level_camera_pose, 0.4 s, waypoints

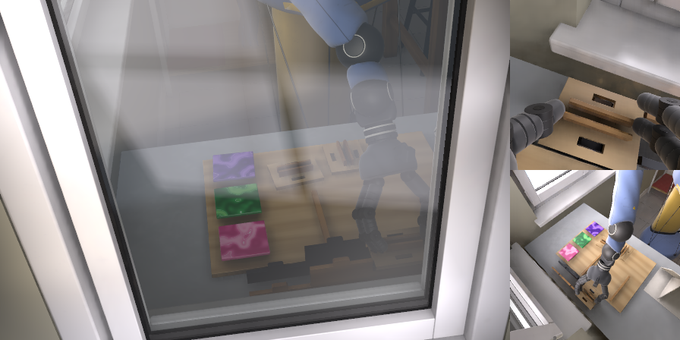R 202 862 891, 15 76 -63, -93 -11 -35, 78, tips 0 -45 177, 15 56 178, -15 55 178. Base. Camera 957, -5 61 79, 100 9 0
R550716473515576437407489465078t500500500i500500500m500500500 B500500500

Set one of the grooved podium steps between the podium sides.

R550717473515576437407489465063t500509499m500490500
